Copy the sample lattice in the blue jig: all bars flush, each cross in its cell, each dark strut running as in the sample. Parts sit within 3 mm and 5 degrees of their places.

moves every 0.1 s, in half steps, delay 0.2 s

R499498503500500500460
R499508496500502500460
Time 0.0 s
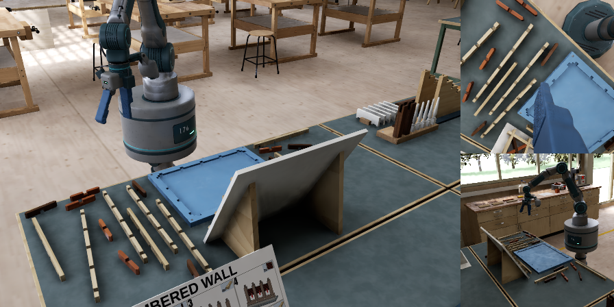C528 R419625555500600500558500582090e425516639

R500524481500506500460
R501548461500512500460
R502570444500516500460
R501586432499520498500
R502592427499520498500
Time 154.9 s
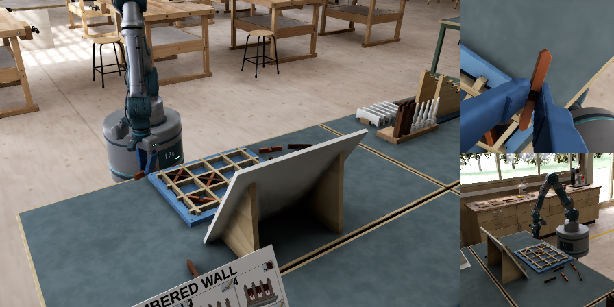C528 R435687574497600501417497556011e423539617

R623498527501482497500
R623500527501480497500
R623500527501480497500
R623498527501482497500
R625498526501482497500
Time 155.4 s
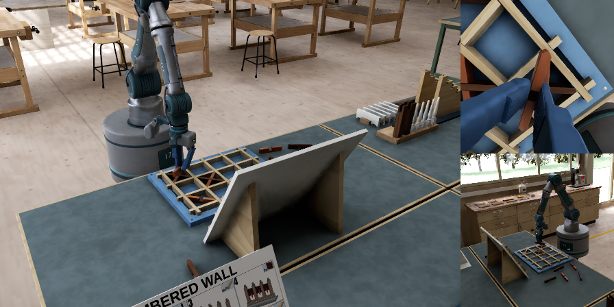C528 R463687580497600500409498542011e439540621

R623500527502480496500
R617500526502480496500
R610500522501484497500
R591504519501486497500
R568512516501490497500
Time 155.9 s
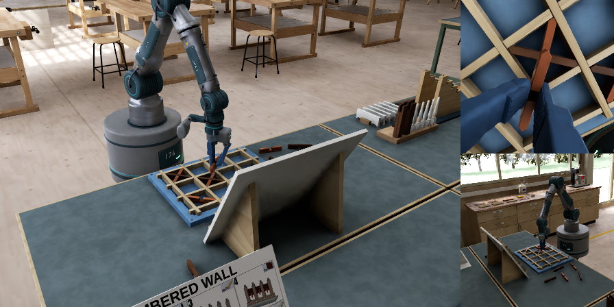C528 R496687587497600500404498526011e454545624

R537520509501494497500
R513524501
R502516499
hold
hold
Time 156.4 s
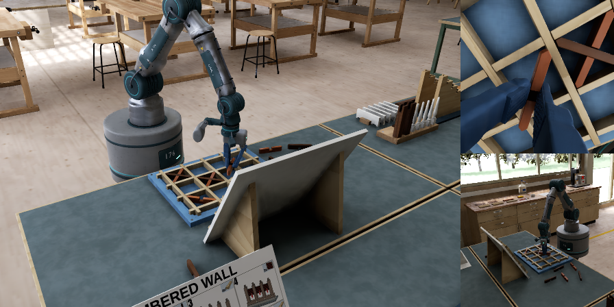C528 R503692589498600500403498522011e461549623

R498498501
R498502501501500504500
R497504499503500508500
R500508500
R498510501
R498510501
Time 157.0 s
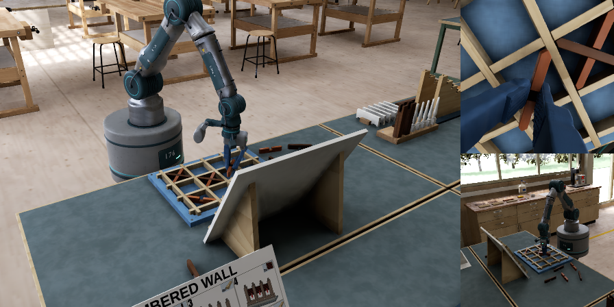C528 R503693589495600501403495522011e463551622

R498508501
R498510501
R498510501
R498510501
R498508501
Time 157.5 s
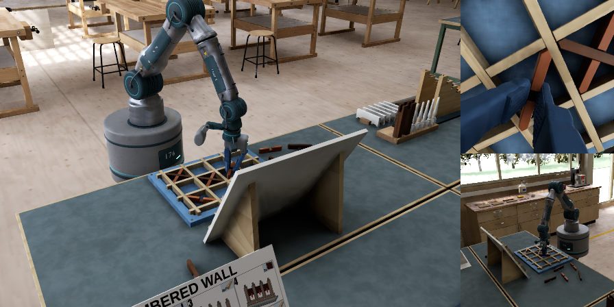C528 R503696589495600501403495522011e464553621

R499508503
R499510503
R498510501
R500510500
R498508501
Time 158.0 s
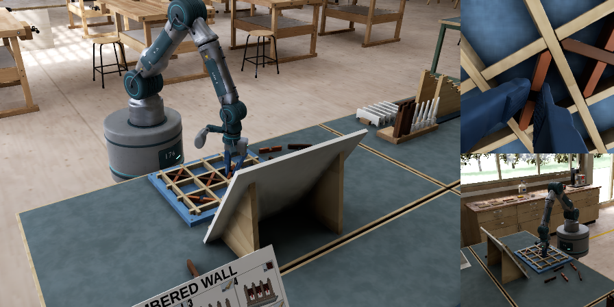C528 R503699589495600501403495522011e466554619

hold
R500498500
hold
hold
hold
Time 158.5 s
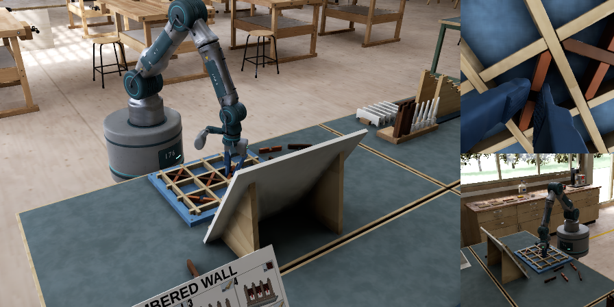C528 R503700588495600501403495522011e466555619

hold
hold
R497498502500500500514
R497498502500500500506
hold
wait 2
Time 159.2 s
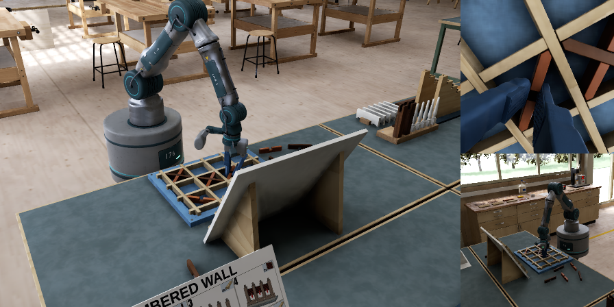C528 R503700589495600501403495522017e466555619

hold
R497494502
R497480502
R497460502
R504448509500504500500
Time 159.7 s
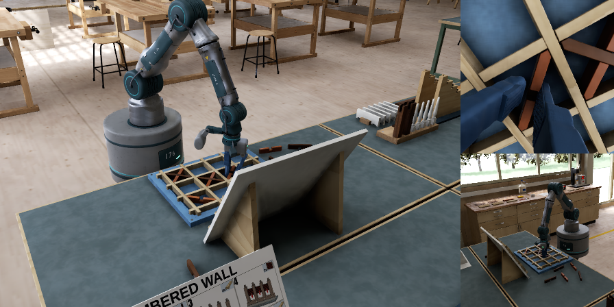C528 R503699589495600502403495522017e465554620

R510448520500508500507
R530460542500520500500
R551474567499534498500
R566488586499544498500
R570494593499548498500
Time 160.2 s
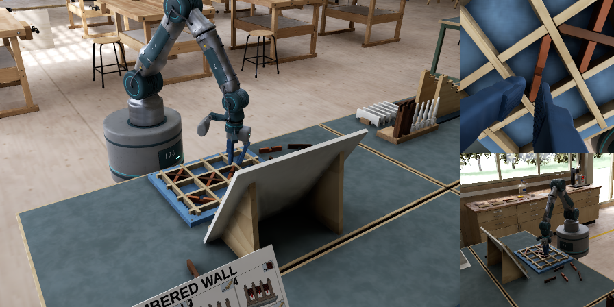C528 R509688597496600502407496536017e463548628

R571498595499550498500
R572498596499550498500
R572500596501550497500
R572498596501550497500
R571498595501548497500
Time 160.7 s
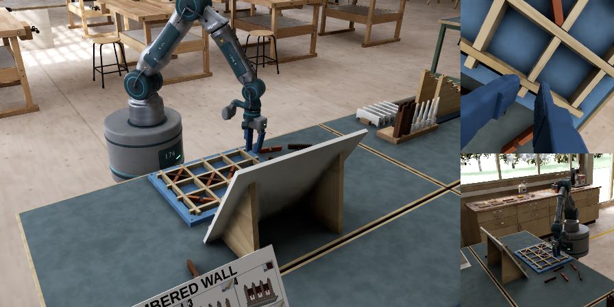C528 R527688621497600501432497573024e472550641

R570500593499548496500
R563504583499542496500
R553508570502536496500
R537514550503526498500
R520520527502514499500
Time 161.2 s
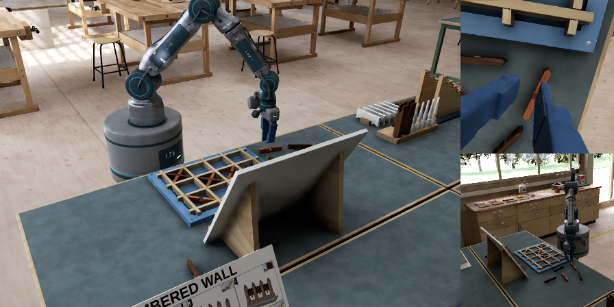C528 R545689644499600500466499594024e480554653

R508516509501506497500
R501506502
hold
hold
hold
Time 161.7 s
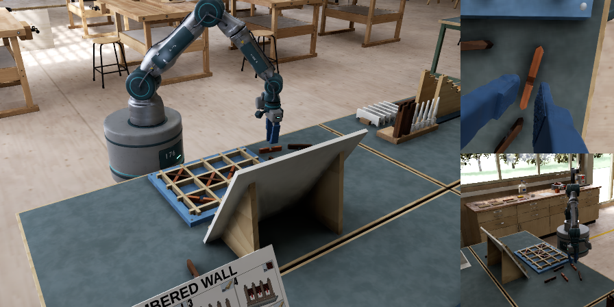C528 R548692648500600501473499596024e483557654

hold
R497498499
R496498498
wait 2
R496500498
R498516497
R498536497501500502500
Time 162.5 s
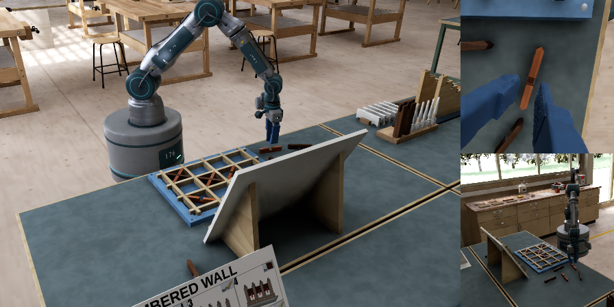C528 R547692647500600501472499596024e483557654

R499546498
R499544498
R499528498
R498512497
R499502496
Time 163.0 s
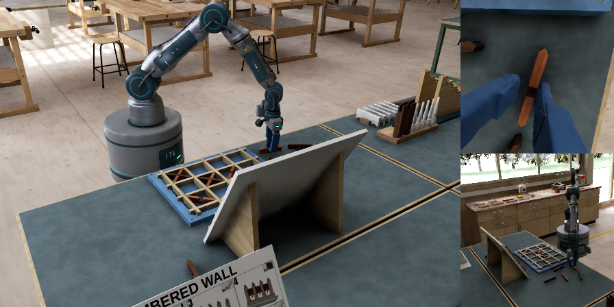C528 R548703647499600502472498596024e489563653

hold
hold
R497496499501500497476
hold
R497496499500500500500
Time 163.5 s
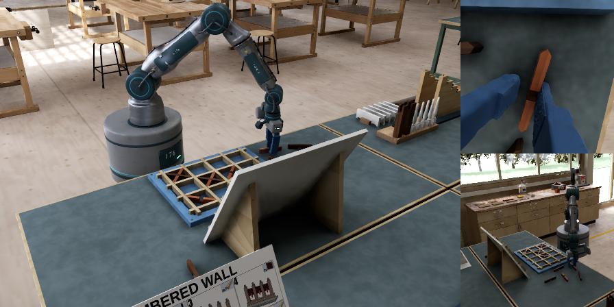C528 R548703646500600502472498596022e489563652

hold
hold
hold
R497474499
R497452499
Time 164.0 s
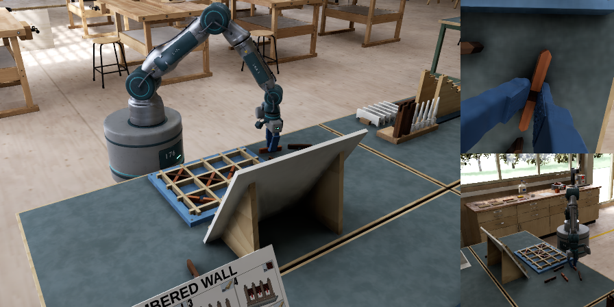C528 R548703646500600502472498596011e489563652

R492434495500502500500
R481436489500506500500
R456448469500518500500
R428464449500528500500
R410480435500536500500
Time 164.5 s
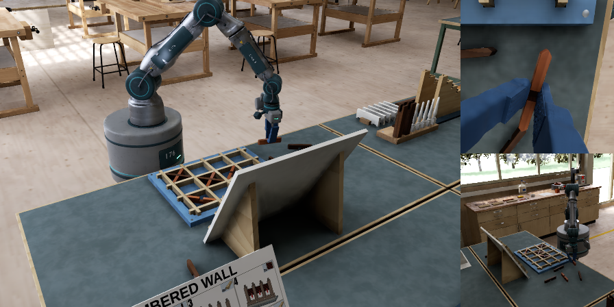C528 R544690643500600502478499598011e480554652

R402490430500538500500
R402496430499538503500
R407498434499536503500
R422504443498532501500
R438510457498524501500
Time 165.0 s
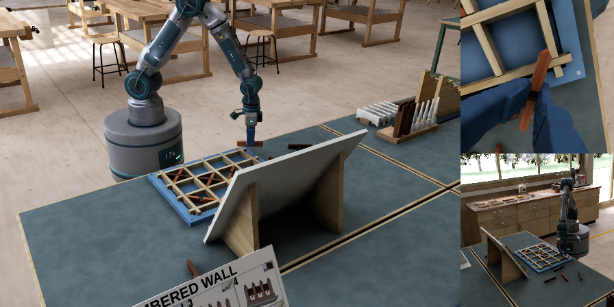C528 R518687624501600502514498599011e467546643

R465518475498514501500
R487524492
R498518501
hold
hold
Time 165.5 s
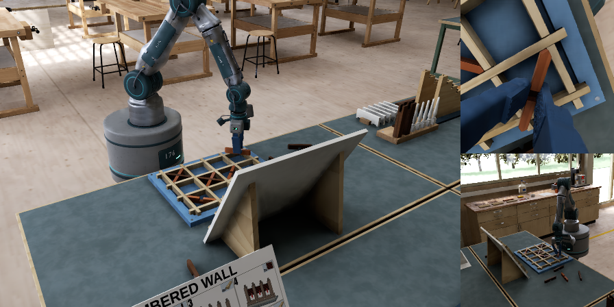C528 R512692620501600502523498597011e466546639

hold
R497498499
R497502499
R498508501
R498510501
R498510501
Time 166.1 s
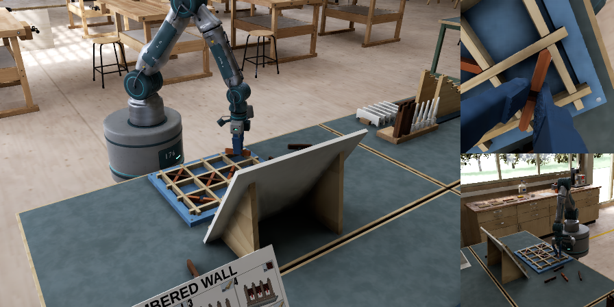C528 R512693620501600501523498597011e466547639

R497508499
R497510499
R500510500
R498510501
R497512499
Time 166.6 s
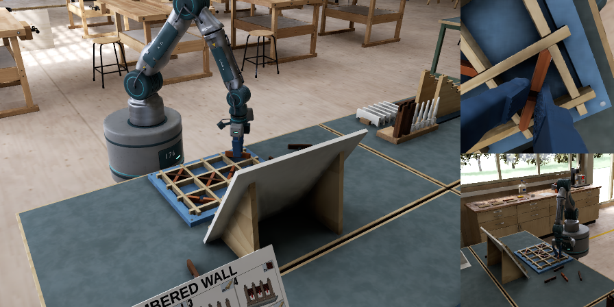C528 R512696620500600501523498597011e469548638

R497510499
R498510501
R498508501
R498508501
R497510499
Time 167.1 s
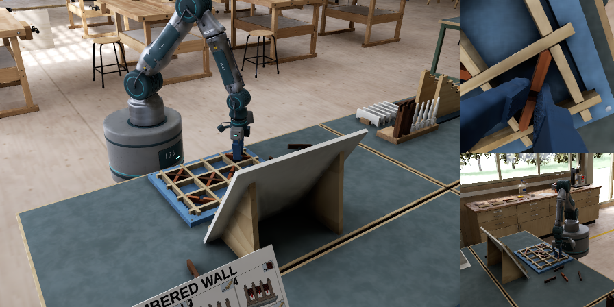C528 R512699620501600501523498597011e471550637

R498508501
R498498501
hold
hold
hold
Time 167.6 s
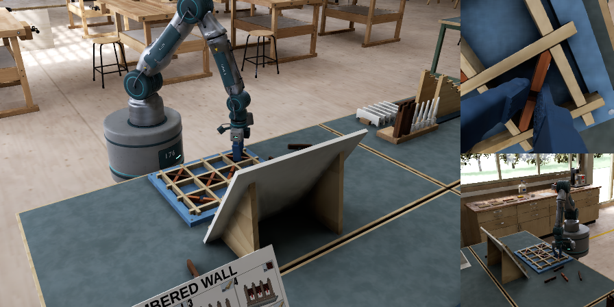C528 R512700620501600501523498597011e471551636

hold
hold
R497498499500500500514
R497498499500500500505
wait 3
R499496503
R499492503
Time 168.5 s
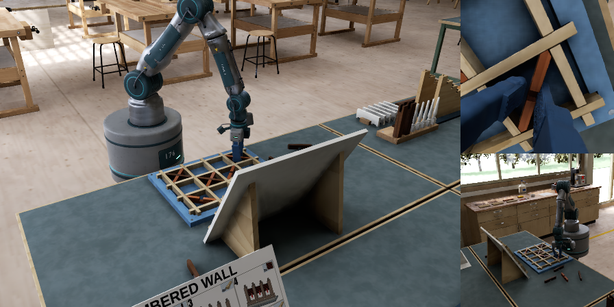C528 R512700620501600501523498597016e471551636

R499478503
R498460501
R506450501500504500500
R516448499500508500505
R544460495500520500500
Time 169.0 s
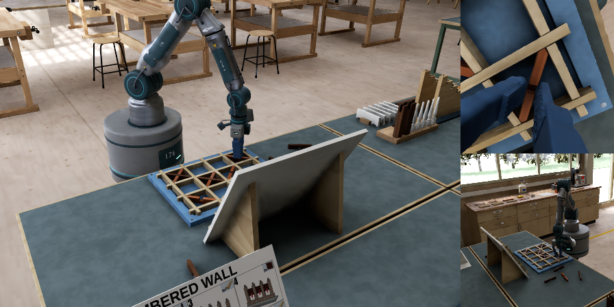C528 R513692620501600501524499597016e467547639

R573474491500534500500
R595486488500544500497
R602494488500550500500
R602498488500550500500
R601500489499548498500
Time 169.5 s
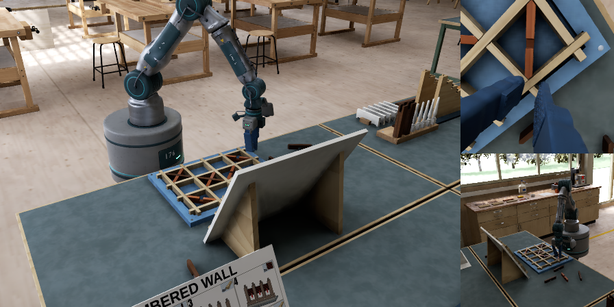C528 R532687618501600501552499585018e473551639

R589504490501542497500
R570508490501534497500
R545514492501522497500
R522518497499510498500
R507514500499504498500
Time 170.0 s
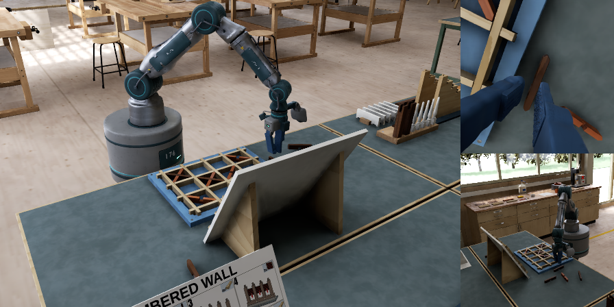C528 R553690616501600501578499562018e484562638

hold
hold
hold
R496518498499502498500
R495538496
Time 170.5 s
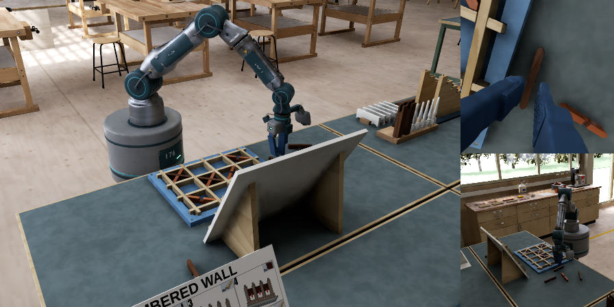C528 R555692616501600501579499561018e486563638

R496548498500502500500
R499540498
R496526498
R493510497
hold
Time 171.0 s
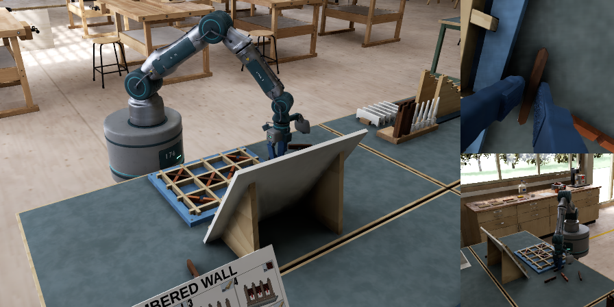C528 R554702615501600500580499560018e490569636

hold
hold
R497498499500500500482
hold
hold
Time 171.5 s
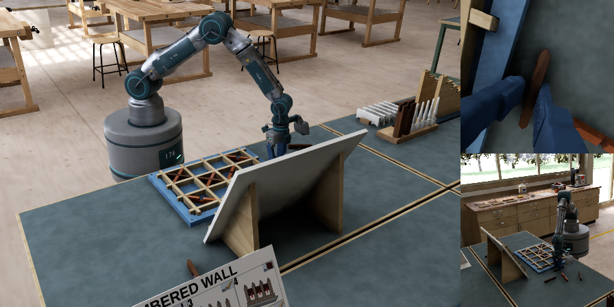C528 R554702615502600500580499560017e490569636

hold
hold
hold
R498472501
R497448499
R488432500501506497500
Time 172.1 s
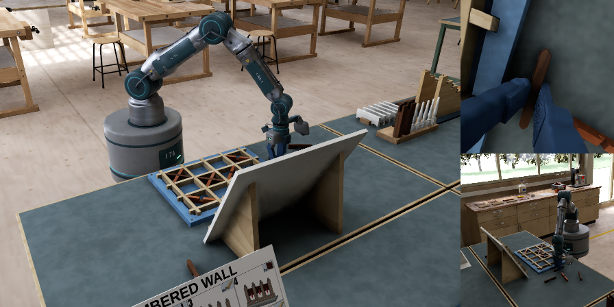C528 R554702615501600500580499560011e489568636

R474434500502514499500
R444446503500532500500
R418466506501548502500
R397484507500560500500
R392492506501564502500
